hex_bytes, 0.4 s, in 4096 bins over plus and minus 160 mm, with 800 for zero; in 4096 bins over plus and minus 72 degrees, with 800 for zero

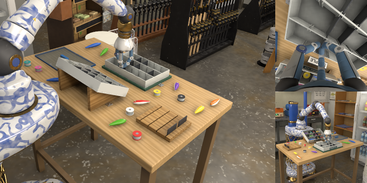R -36 600 1189, -3 100 5, 72 5 -69, 3, tips 0 -11 147, 7 6 147, -7 6 147. Base. Camera 647, 3 53 85, 100 -6 0

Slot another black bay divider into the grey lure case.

7FA823688800800800D7E8007697F988B84780577D846805800800800
